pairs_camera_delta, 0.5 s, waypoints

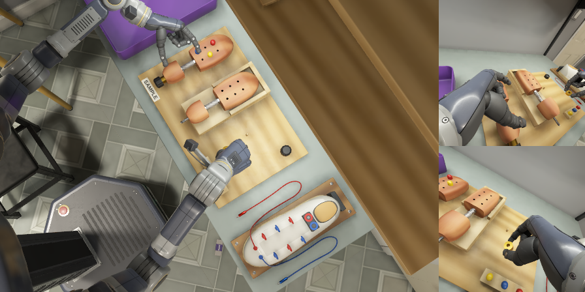R 24 10 1247, -15 -5 99, 82 -57 9, 8, tips 17 29 125, 16 59 126, 6 44 65, -10 42 58, -21 41 53. L -107 -257 1255, 32 83 45, -92 39 -7, 59, tips 15 3 124, 15 -97 125, 6 -44 74, -10 -40 66, -21 -39 60. Base. Camera 1329, 1 -16 -99

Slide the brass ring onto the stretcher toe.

R: position x=-73 y=-29 z=-5 rotation rx=-14.9 ry=+14.6 rz=-39.9 grip=-8 thumb thumb_x=+0 thumb_y=+8 thumb_z=-2 index index_x=+1 index_y=-8 index_z=-2 middle middle_x=+0 middle_y=+0 middle_z=+0 ring ring_x=+0 ring_y=+1 ring_z=-1 little little_x=+0 little_y=+0 little_z=+0 | L: position x=+0 y=+0 z=+0 grip=-1 thumb thumb_x=+0 thumb_y=+0 thumb_z=+0 index index_x=+0 index_y=+0 index_z=+0 middle middle_x=+0 middle_y=+0 middle_z=+0 ring ring_x=+0 ring_y=+0 ring_z=+0 little little_x=+0 little_y=+0 little_z=+0 | base forward=+0 left=+0 turn_left=+0.0
